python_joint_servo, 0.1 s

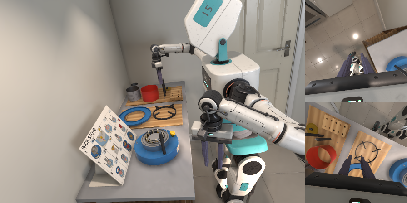R joints 126 81 -114 96 -83 101 4, 401 -487 242, 0 1 -100, -18 98 1, 36. L joints 103 108 -73 135 108 -112 -83, 220 420 257, 0 0 -100, 92 -39 0, 37. Torso joints 401. Base. Camera 335 972 829, 10 -89 -45, -98 -2 -18
right.servo_j([2.202, 1.405, -1.988, 1.667, -1.440, 1.761, 0.078])
right.gripper.move(0.036)
left.servo_j([1.790, 1.888, -1.282, 2.357, 1.890, -1.962, -1.444])
left.gripper.move(0.037)
torso.move(0.401)
base.move(0.000, 0.000, 0.000)

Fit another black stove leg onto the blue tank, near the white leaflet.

right.servo_j([2.173, 1.426, -1.967, 1.489, -1.508, 1.781, -0.299])
left.servo_j([1.790, 1.887, -1.282, 2.357, 1.889, -1.963, -1.443])
